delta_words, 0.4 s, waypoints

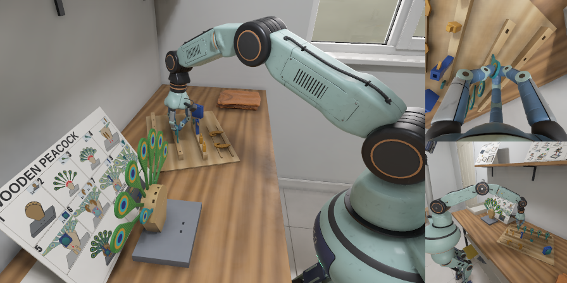R -133 489 896, -10 99 -3, -97 -10 -23, 0, tips 0 -11 146, 5 4 146, -5 4 146. Base. Camera 595, 1 52 85, 100 -2 0

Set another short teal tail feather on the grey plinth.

R up 36 near 1 tipaway 0 open 35t500528481i469481470m530481470 B500500500
